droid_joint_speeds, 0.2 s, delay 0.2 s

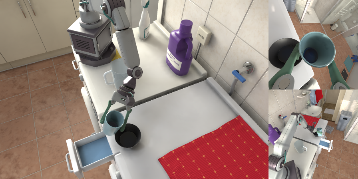R joints 40 64 86 -94 43 -62, 337 -472 1023, -12 -78 -61, -94 -10 32, 66. Camera 546 -788 1687, -22 59 -78, 94 35 0

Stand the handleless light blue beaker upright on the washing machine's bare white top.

[-0.26, -0.12, 0.11, -0.01, -0.11, 0.46, 0.44]
